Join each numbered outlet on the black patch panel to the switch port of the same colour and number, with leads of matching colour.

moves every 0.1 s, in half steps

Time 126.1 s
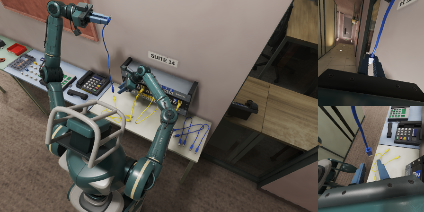C554 R444718436429570493497507600033e516696374 L447609440598512486514500599014e372666414

R480500501 L502498499
hold
R500500500500500500500
hold
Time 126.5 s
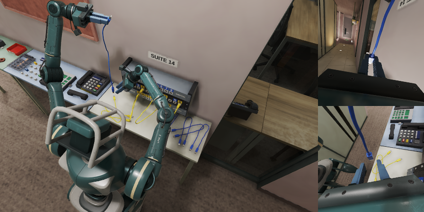C554 R441718436429569491495508600033e513696375 L447609440598512486514500599014e372665414

hold
R492500502502500499500
R483498502
R476498501502500499500
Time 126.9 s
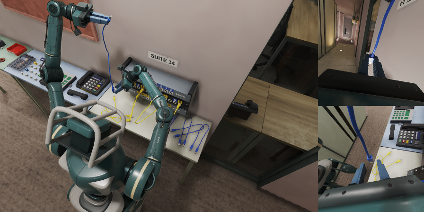C554 R439718436429570491495507600033e511696376 L447609440598512486514500599014e372665414

R476498501504502500500e492490502
R480498501
R487498500
R493498499
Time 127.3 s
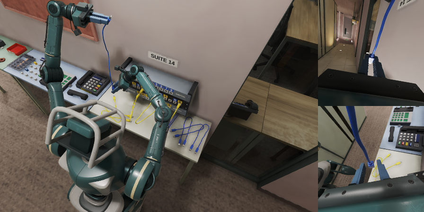C554 R435718436429570493495506600033e510695376 L447609440598512486514500599014e372665414

hold
hold
R500500500500500500466
hold
hold
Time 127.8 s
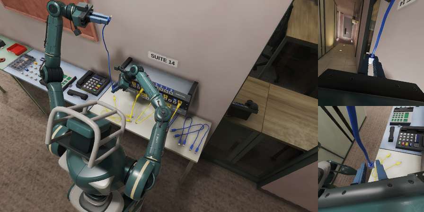C554 R435718436429570493495505600023e510694376 L447609440598512486514500599014e372665414

hold
hold
hold
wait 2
R515502490502498495500 L500520500
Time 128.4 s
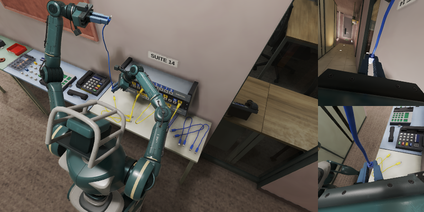C554 R435718436429570493495506600013e510694376 L447609440598512486514500599014e372665414

R531504482506494490500 L501544497499496503500
R548504479512488483500 L503576496501490511500
R557506479515484477500 L505598493502484517500e431548505
R557504479518484473500 L505608493500480522500e430540494
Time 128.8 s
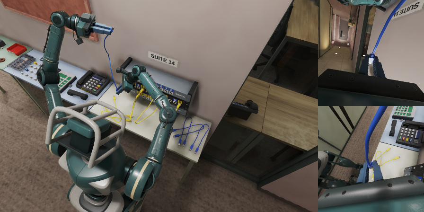C554 R444719432438578494488498599013e516691373 L448623439598519494506500600014e361675416

R551504482517484472500 L505608491500478527500
R548504484517482472500 L506604490499476530500
R544504485518482473500e515468481 L505598491498476528500
R542504486520482472500 L504590494498474528500
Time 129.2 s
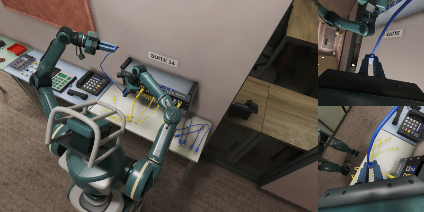C554 R454720428456590498474489596013e521685369 L449645437592537510489500599014e351680414

R542504486520484472500 L504588494496474529500
R540504487518484473500 L504586494493474528500e488494488
R539502488518484473500 L504584494493476526500e493490490
R539504488518482473500 L504584494491476527500e500490496
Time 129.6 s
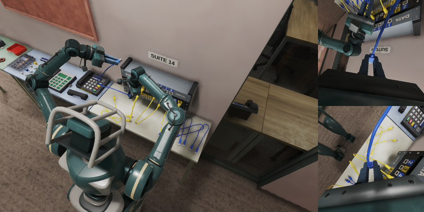C554 R463720425474596508460482590013e524680365 L450664436580555525470500595014e348679412

R539504488518482473500 L504586494491474527500e506490499
R539504488518484473500 L504590494488474526500e512490501
R537504489518484473500 L504592494487476524500e515492504
R537504489518482473500 L503596492485476525500e520492508
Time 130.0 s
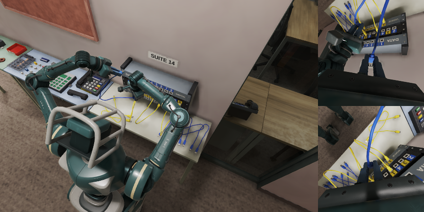C554 R471721423492598519445480581013e528675360 L451683435562571533452501588014e350678412

R538504491518482473500 L505600491485476525500e523494511
R539504490518484473500 L505604493486476522500e524498513
R540506491520484472500 L505604493486478518500e523504515
R541508493518484473500 L504582494490484512500
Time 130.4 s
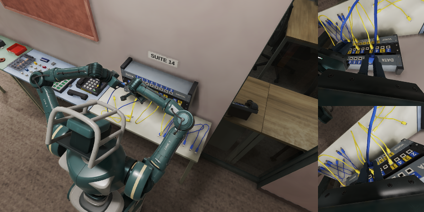C554 R480722421509594533431482570013e532671355 L452705433544583535438500578014e355677415

R539508494518484473500 L502556495495492507500
R541510493518484473500 L501528497497496504500
R545510496520482472500
R547514500518482473500
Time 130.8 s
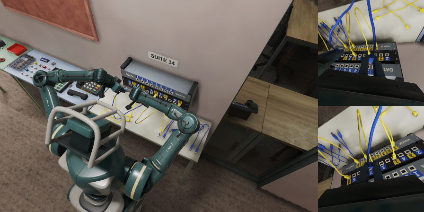C554 R489724420522585548420488559013e537670349 L452713432539585534434500575014e357678416

R547518506518484473500e516498479
R547526515518484473500 L500500500
R546534526518484473500
R544546545513488480500
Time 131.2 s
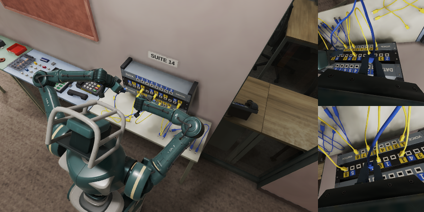C554 R499730423531572562412497547013e540671346 L452713432540585534434500575014e357678416

R539554557507492488500
R530548552e501528524
R520532537
R510516520
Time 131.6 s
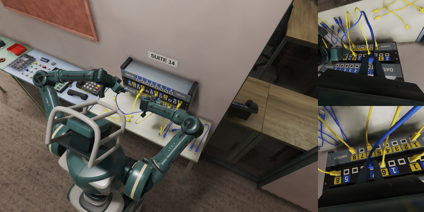C554 R506739433533569565410501544013e541677351 L452713432540585534434500575014e357678416

hold
R501500502
hold
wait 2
R503498505
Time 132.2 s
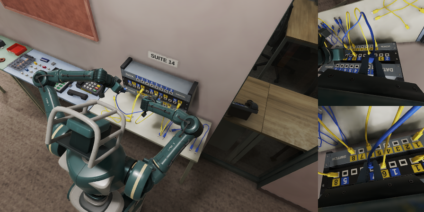C554 R506740434533569565410501544013e541678351 L452713432540585534434500575014e357678416

R506498513503502501500
R507500514
R505500511
R504500509
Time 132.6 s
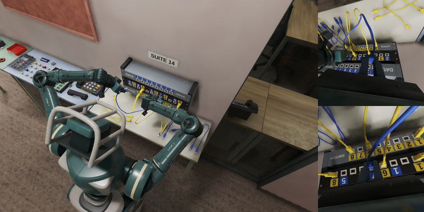C554 R508740437533568565411500545013e541679352 L452713432540585534434500575014e357678416

R505500511
R505500511
R505500511
hold
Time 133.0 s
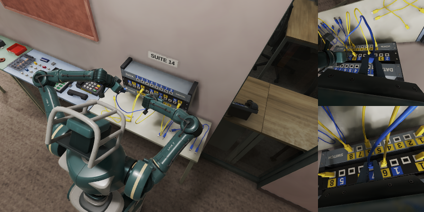C554 R509740439533568565411500545013e541680353 L452713432540585534434500575014e357678416

hold
hold
R505502511
R509506518
R512508521
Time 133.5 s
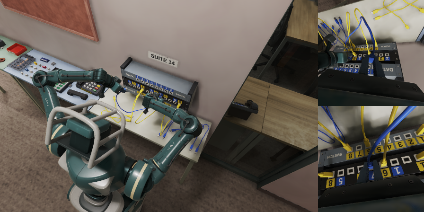C554 R509740440533568565411500545013e541680353 L452713432540585534434500575014e357678416

R512510521
hold
R512510521
hold
hold
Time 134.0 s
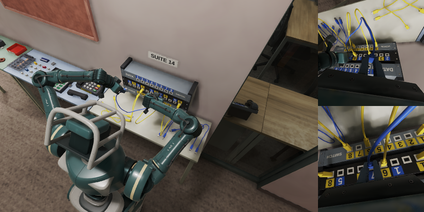C554 R509740440533568565411500545013e541681353 L452713432540585534434500575014e357678416

R507504510e497496499
R503500501500500500510
R500498500500500500508
hold
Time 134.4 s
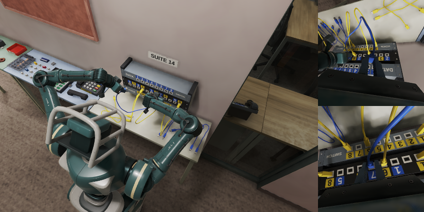C554 R509740440533569565411500545021e540679353 L452713433540585534434500575014e357678416

hold
hold
R499494498
R498484492
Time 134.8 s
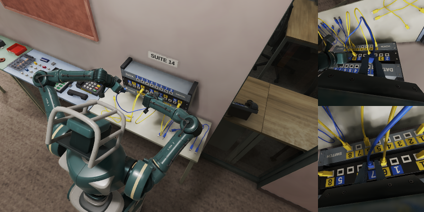C554 R509739440533568565411500545021e540679353 L452713432540585534434500575014e357678416

R491460467498496501500
R487444442495492503500 L502500499
R502440426491488504500e533464431 L518500496500498500500
R519448420487486506504 L541502493500496500500
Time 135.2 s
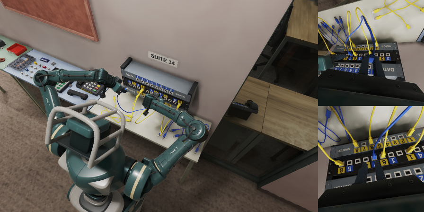C554 R508728427527572564408500539021e545674343 L455713432539585534434501575014e358678417

R537454420485482505500 L570506488500490500500
R548462421483480506500 L589508486500482500500e600464509
R555466422480480505500 L597510484500478500500e614460500
R558468423480480505500 L599508483500476500500
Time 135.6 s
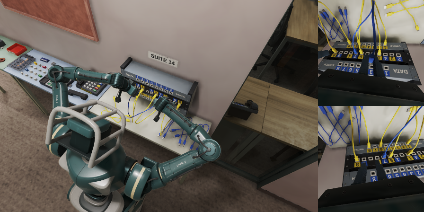C554 R518720410515581557403500525025e556674322 L474715429534586539424500565014e378671418

R559470425482480504500 L597506484502474499500
R563474425481480502500 L597508484500474500500
R565474424483482502500 L599508485500476500500
R563472425486486503500e513528427 L599510489500480500500e615498466
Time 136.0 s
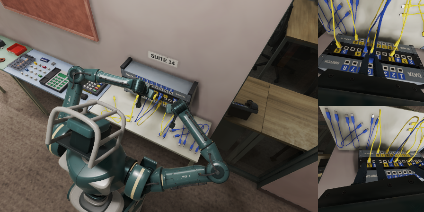C554 R532714394505587549401500511025e562682305 L495717426526586545413500550014e404667415

R563472425487488502500 L599512498502484499500
R561474428491492500500 L592514511501490497500
R550480442 L565516524
R534486461497500499500 L535514532
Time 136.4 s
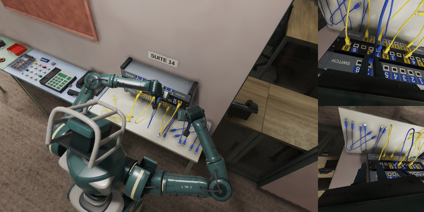C554 R543709380502590544400499506025e564689291 L512720429523586546410500544014e424671409

R517492481 L511508523
L503502510500500500500
hold
R500500500 L500500500
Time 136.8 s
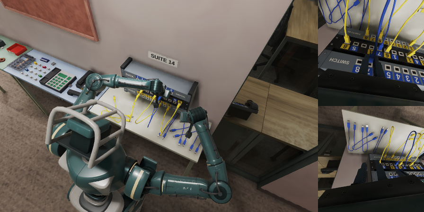C554 R544708378502590544400500506025e564690289 L513720431523585546410500544014e425673409

hold
hold
hold
hold
L502500508
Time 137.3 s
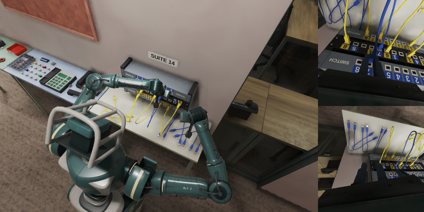C554 R544708378502590544400500506025e564690289 L513720431523585546410500544014e425673409

L503502516500498500500
L505502515
L505500511
L505500511
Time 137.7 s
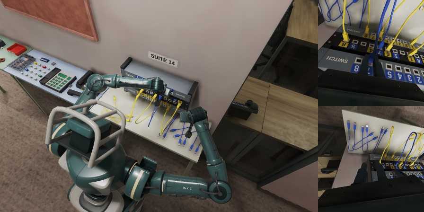C554 R544708378502590544400500506025e564690290 L514721434523586547410500543014e426674409

L505500511
L505502511
L505502511
L504502509
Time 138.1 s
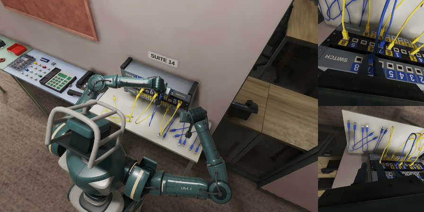C554 R544708378502590544400500506025e564690289 L514721436523586546410500543014e427675409

hold
hold
L505504511
L509506518
L511508523502500499500
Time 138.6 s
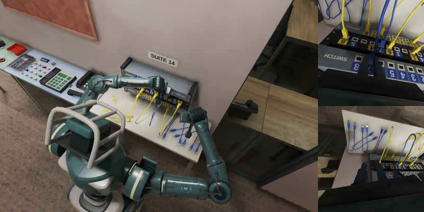C554 R544708378503590544400500506025e564690289 L515721437522586546410500543014e428676409

L509510522e510504497
L509510522
hold
hold
L503506512
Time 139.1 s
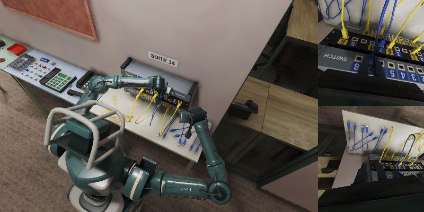C554 R544708377503590544400500506025e564690289 L515721437522586547410500543014e429676408

L500502504502500499510
L501500502500500500508
L499500498
hold
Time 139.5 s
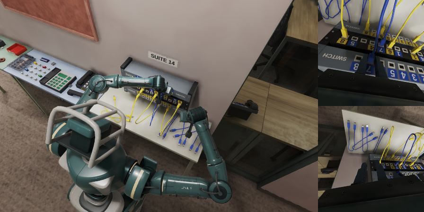C554 R544708378502590544400500506025e564690290 L515721437522586547410500543022e428676408

L499496498
L502488499
L499472498
L482448482502504499500
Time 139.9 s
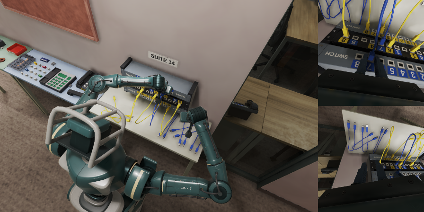C554 R544708378502590544400500506025e564690290 L515718437522586547410500543022e428675408

L460430468502510499500
L432434471502518499500e420452514
L412452483500524500504e393464527
L398472496500530500500e378484537
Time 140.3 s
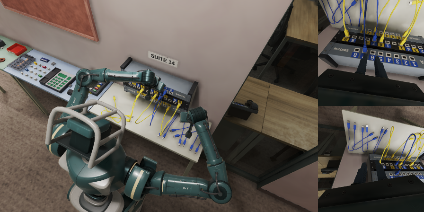C554 R544708378502590544400500506025e564690289 L502705431529585545416500554025e412666411

L395486504500534500500e372504538
L397498508500536500500e372520534
L399504511500538500500e374532528
L403514511500538500500e379542521
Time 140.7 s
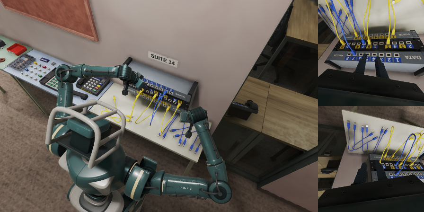C554 R544708378502590544400500506025e564690290 L480703433540584537433500574026e385669418

L410526511500538500500e387552515
L422544509501538497500e400560509
L431556509501538497500
L445568507500538500500
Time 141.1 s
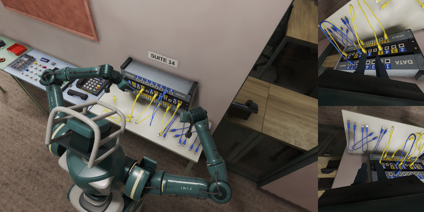C554 R544708378502590544400500506025e564690289 L463712435550583525456500590026e362682420

L456578506500538500500
L469586504499538498500
L479590503501538497500
L487596502502538499500e478548500
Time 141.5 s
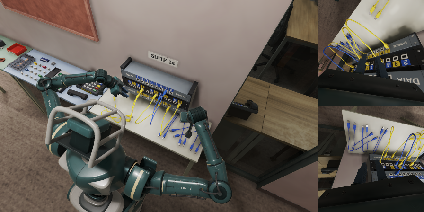C554 R544708378502590544400500506025e564690290 L455730435556582509483500599026e352696420

L494602501500538500500e490542503
L498604501499536498500e498544505
L499606503501534497500e504546507
L501608502501532497500
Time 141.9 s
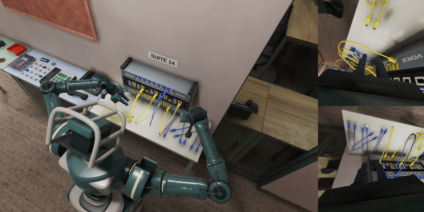C554 R544708378502590544400500506025e564690290 L455752436557582494510500599026e351705421

L500608500501526497500
L500608500500516500500
L501604502500508500500
L500582500e513528505
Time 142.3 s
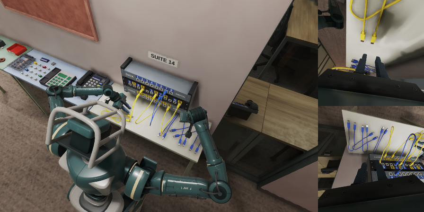C554 R544708378502590544400500506025e564690290 L455775436556581486524500597026e353716423

L498556501
L498528501
L500512500
hold
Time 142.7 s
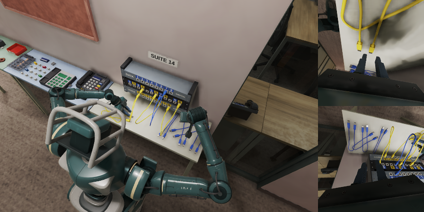C554 R544708378502590544400500506025e564690290 L454783436556581486524500597026e354718423

hold
hold
L499510498501500502500
L498520496502498504500
L496530497503498505500
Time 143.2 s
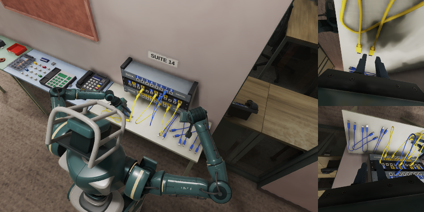C554 R544708378502590544400500506025e564690290 L454786435555583487524500597026e355719423

L497532499503498505500
L498528501
L498518501
hold
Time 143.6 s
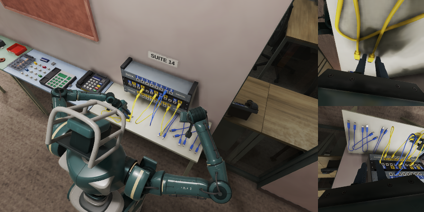C554 R544708378502590544400500506025e564690290 L454791435553584488523499597026e356720424

L500502500
L500502500500500500474
hold
hold
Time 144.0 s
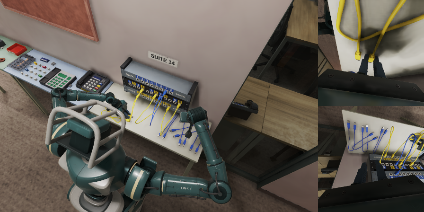C554 R544708378502590544400500506025e564690290 L454791435553584488523500597014e356721423

hold
hold
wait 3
R500500500500500500508 L506484495
R496500502 L511462486
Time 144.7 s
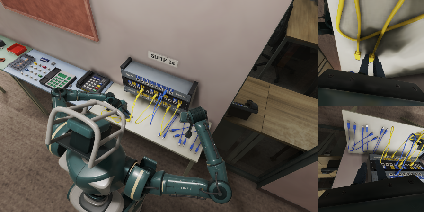C554 R544708378502590544400500506031e564690290 L454790435553584488523500597014e356720424

R485500510497506504500 L516430479e502466504
R468500520495512509500 L521408474e504456505
R453498532492520515500 L517398476497500499500e496456502
R443498539489526519500 L514394482497500495500e494464496
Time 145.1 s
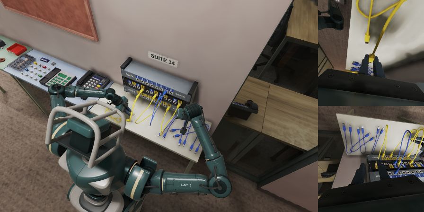C554 R538708382500591541401494515033e563685295 L458772430554583488523499597014e356712424

R441498538487530520500e484452554 L508390489497500490500e485468492
R445498533488532521500 L505390493497500488500e480470490
R450498531488532521500 L504388498496500487500e487472491
R454500529488530521500 L504390500496500487500e487474491
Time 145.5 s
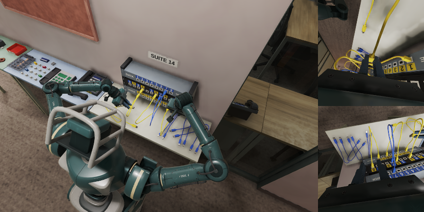C554 R527708390495595532409482538033e559676307 L459749428560579487522500598014e353705422

R457500530490530520500 L503390501497500484500e487478491
R458498527490530520500 L501390502497500484500e489480492
R458498527488530521500 L502388504496500482500e492480493
R459500526488530521500 L502388504496500482500e495480494
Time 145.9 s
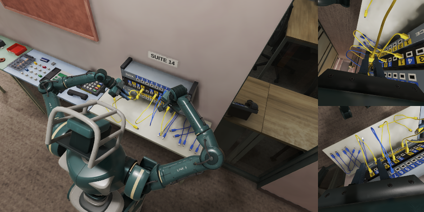C554 R517707396487596526424473559033e556672316 L460725429569571485522500598014e350701420

R461500526488530521500 L500388504496500482500e495478494
R461500526488530521500 L499388503495500480500
R461498526488530521500 L500388504497498479500
R460498524488530521500 L501390506497498479500
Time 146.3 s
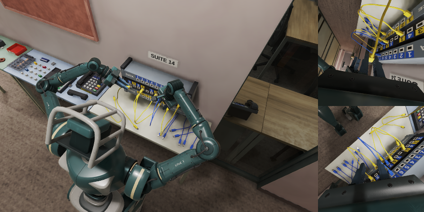C554 R509707401477595521444469577033e552669323 L460700430579559483521500598014e350696419

R462498523490530520500 L500390504495500480500e508476498
R463500525490530520500 L498388505495500480500e511474499
R461500526487530520500 L498386505497498479500e513474500
R461498526487530520500 L499388507497498479500e519474502
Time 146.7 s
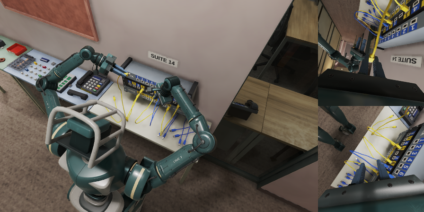C554 R500707407468593519468470590033e549668329 L459676431587547482520500598014e353691419

R461498526488530521500 L499388507497500479500e522470500
R461498526488530521500 L500388504495500480500
R459500526488530521500e485494520 L500388504496498482500
R458498527490532520500 L499388507496498482500
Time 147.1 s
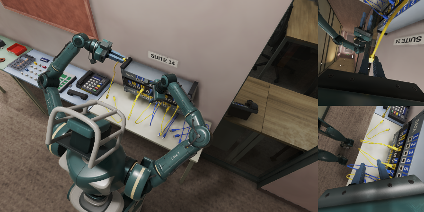C554 R492706412458589519493476597033e546667335 L459652432592533481520500598014e358684420

R456498528490532520500 L498388505498498483500
R454498529488530521500e492514529 L498390505498500483500e539456492
R452498530488530521500e493520532 L498390505497500484500e542450486
R449500532488530521500e492522533 L499388507497498486500e549446483
